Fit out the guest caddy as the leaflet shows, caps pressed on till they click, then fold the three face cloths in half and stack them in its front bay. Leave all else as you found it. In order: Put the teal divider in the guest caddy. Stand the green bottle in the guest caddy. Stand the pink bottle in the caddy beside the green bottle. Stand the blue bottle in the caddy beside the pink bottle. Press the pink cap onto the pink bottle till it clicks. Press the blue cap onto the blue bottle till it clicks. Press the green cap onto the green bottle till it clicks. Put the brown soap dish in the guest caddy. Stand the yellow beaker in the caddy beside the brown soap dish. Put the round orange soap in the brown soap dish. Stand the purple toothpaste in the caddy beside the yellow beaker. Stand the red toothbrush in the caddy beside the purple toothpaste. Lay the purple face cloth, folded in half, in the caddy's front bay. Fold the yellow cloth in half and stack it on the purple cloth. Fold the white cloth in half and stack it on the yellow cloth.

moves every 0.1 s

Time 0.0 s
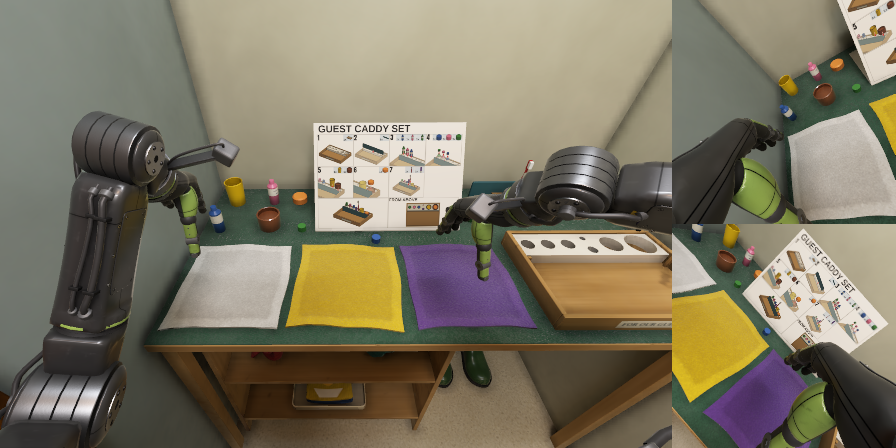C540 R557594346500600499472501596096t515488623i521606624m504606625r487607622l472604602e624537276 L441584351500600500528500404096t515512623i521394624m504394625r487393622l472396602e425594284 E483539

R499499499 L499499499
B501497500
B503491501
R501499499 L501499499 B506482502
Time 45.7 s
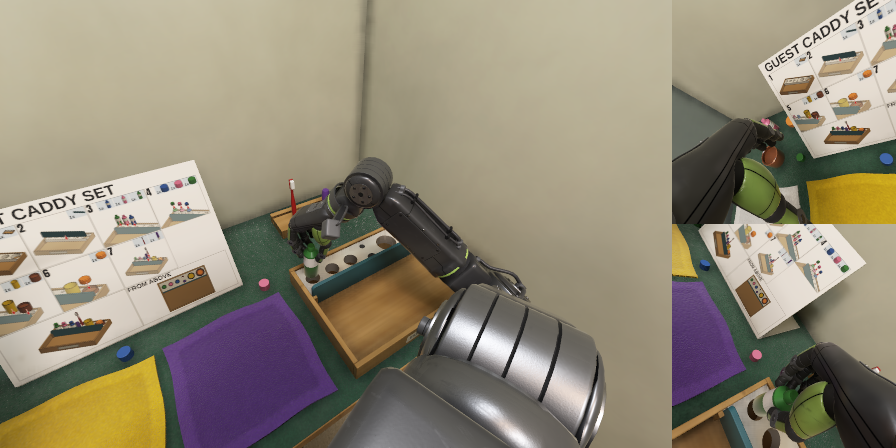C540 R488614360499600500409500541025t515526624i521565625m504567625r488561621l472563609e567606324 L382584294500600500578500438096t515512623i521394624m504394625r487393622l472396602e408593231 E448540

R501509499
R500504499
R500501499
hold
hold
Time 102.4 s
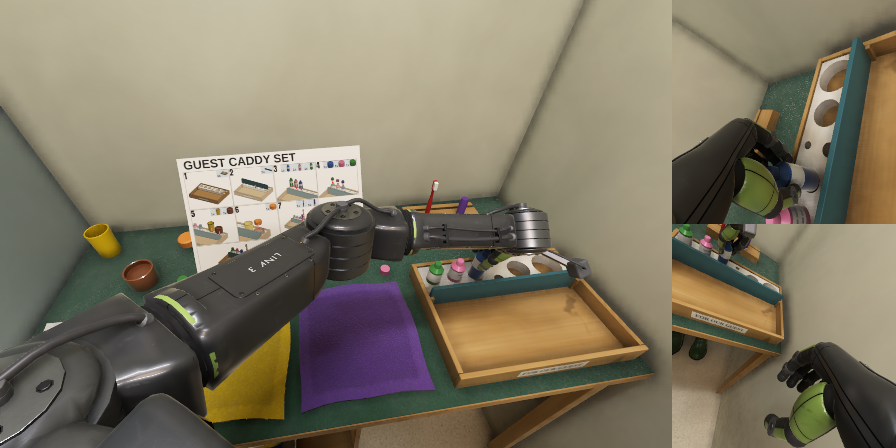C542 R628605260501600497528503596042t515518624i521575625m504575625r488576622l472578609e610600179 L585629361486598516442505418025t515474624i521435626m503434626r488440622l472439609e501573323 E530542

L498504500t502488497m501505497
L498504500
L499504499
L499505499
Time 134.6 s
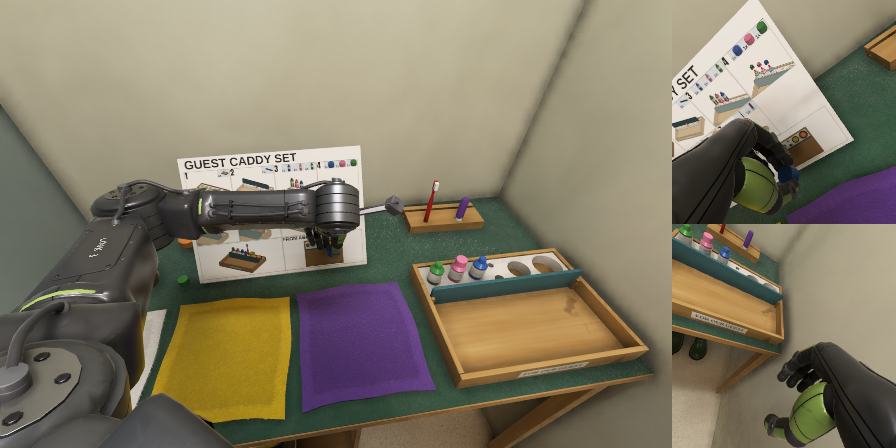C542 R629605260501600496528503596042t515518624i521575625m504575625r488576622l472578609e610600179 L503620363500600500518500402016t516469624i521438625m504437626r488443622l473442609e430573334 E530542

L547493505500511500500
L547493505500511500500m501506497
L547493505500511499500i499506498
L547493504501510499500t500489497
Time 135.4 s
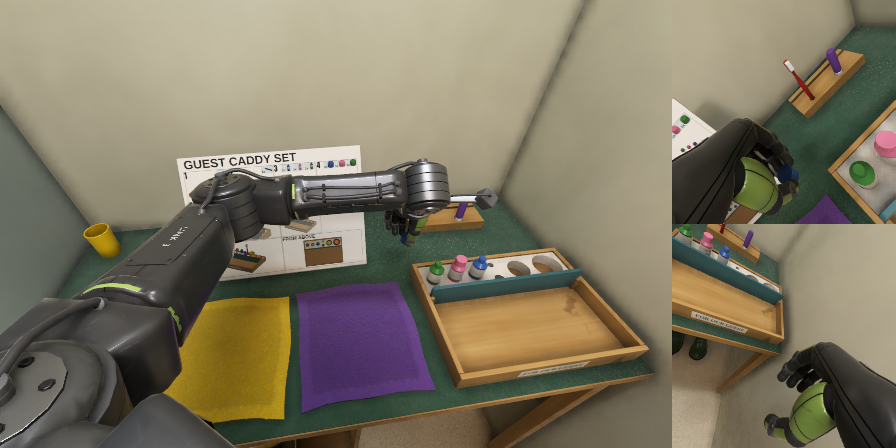C542 R629605260501600496528503596042t515518624i521575625m504575625r488576622l472578609e610600179 L541615366500600499489499401016t516469624i521439625m504438625r488443622l473442609e463571338 E530542

L537498498502507500500
L535499496501507500500
L535500495501507500500
L535499495502506500500
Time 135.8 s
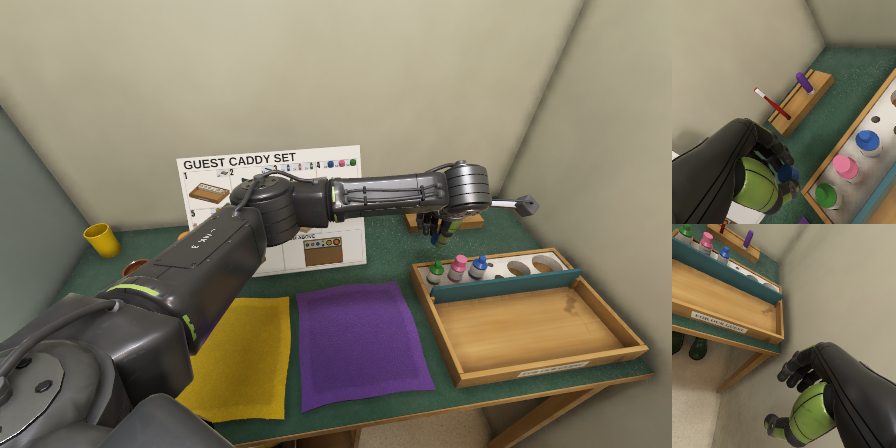C542 R628605260501600497528503596042t515518624i521575625m504575625r488576622l472578609e610600179 L559615365498600501477501403016t516469624i522439625m504438625r488443622l473442609e476571336 E530542

L536499495502506500500
L536500495502506500500
L535500494502507500500e533493487
L532500494502506500500
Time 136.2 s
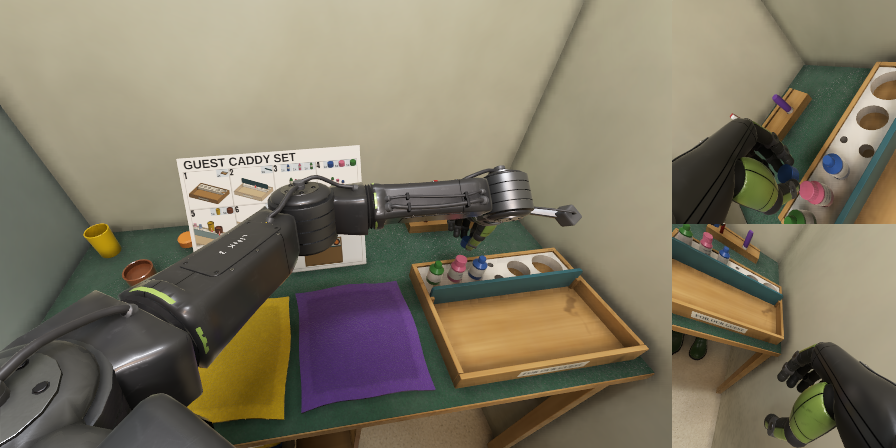C542 R628605260501600497528503596042t515518624i521575625m504575625r488576622l472578609e610600179 L575615363498600504468503405016t516469624i522439625m504438625r488443622l473442609e490570331 E530542

L528501496502505500500
L520505497501504500500
L511507498
L503510499
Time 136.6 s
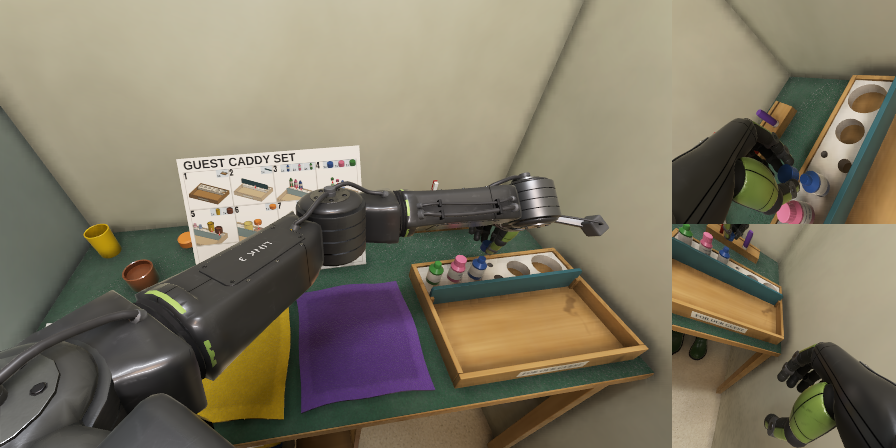C542 R628605260501600497528503596042t515518624i521575625m504575625r488576622l472578609e609600179 L585618362497600505463504407016t516469624i522439625m504438625r488443622l473442609e499569326 E530542

L499512500
L498511499
L499508499
L499504499
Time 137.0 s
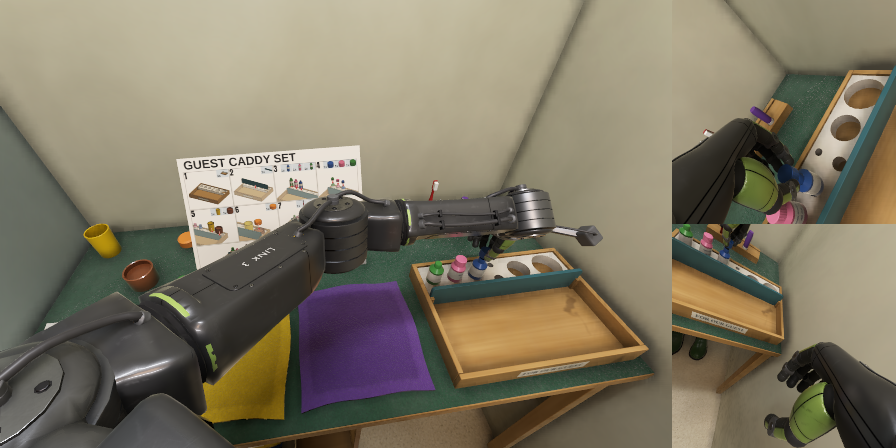C542 R628605260501600497528503596042t515518624i521575625m504575625r488576622l472578609e610600179 L585622361498600506463504407016t516469624i522439625m504438625r488443622l473442609e500572325 E530542

hold
hold
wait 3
L497498500
hold
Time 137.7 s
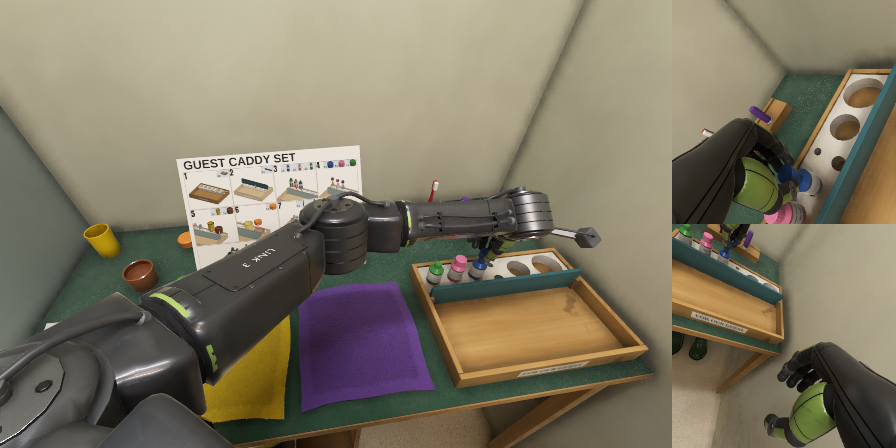C542 R628605260501600497528503596042t515518624i521575625m504575625r488576622l472578609e610600179 L585623361498600506463504407016t516469624i522439625m504438625r488443622l473442609e499572325 E530542

hold
hold
hold
L499500500501500500500
L499500499502500501500
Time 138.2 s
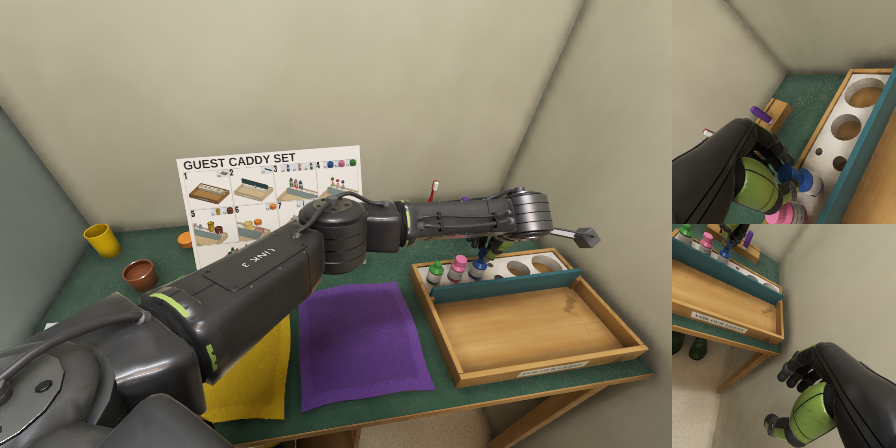C542 R628605260501600497528503596042t515518624i521575625m504575625r488576622l472578609e610600179 L585623362498600506463505407016t516469624i522439625m504438625r488443622l473442609e499572325 E530542

L499500499502500501500
L499500499502500501500
hold
L498501499501500500500
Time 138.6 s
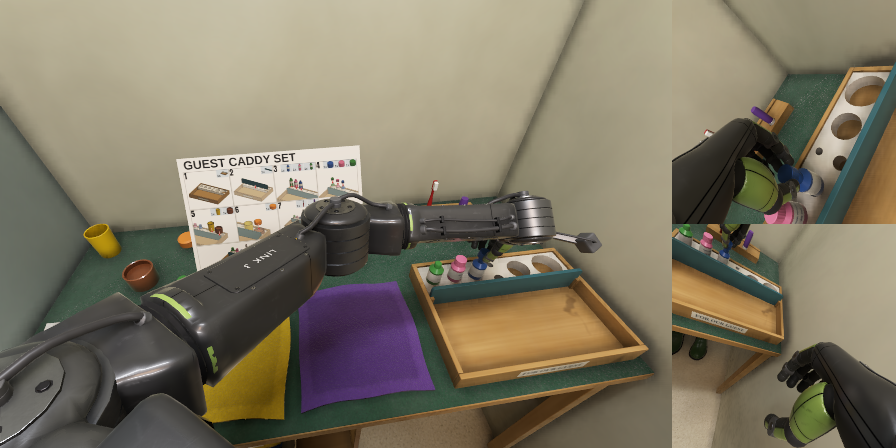C542 R628605260501600497528503596042t515518624i521575625m504575625r488576622l472578609e610600179 L585623362496600509463507407016t516469624i522439625m504438625r488443622l473442609e500572324 E530542

L498501500501500500500
L498502500
L499502499
L499502499
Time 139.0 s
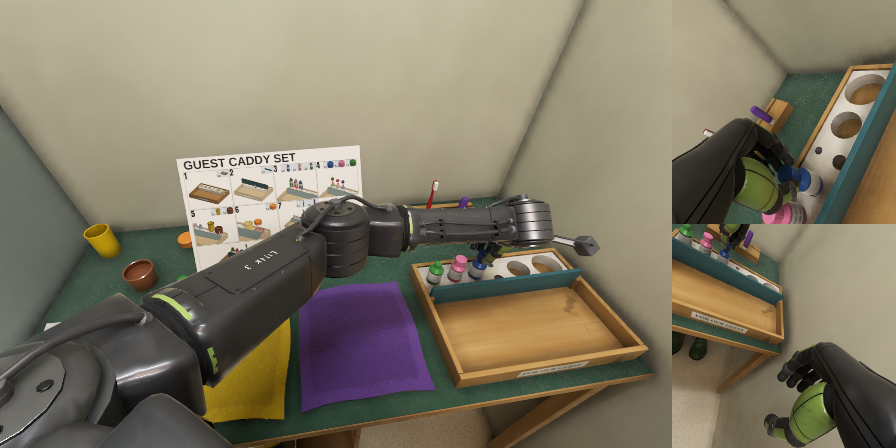C542 R628605260501600497528503596042t515518624i521575625m504575625r488576622l472578609e610600179 L585625362496599510463507408016t516469624i522439625m504438625r488443622l473442609e500573324 E530542

L499501499
L498501500
L498502500
L498502500
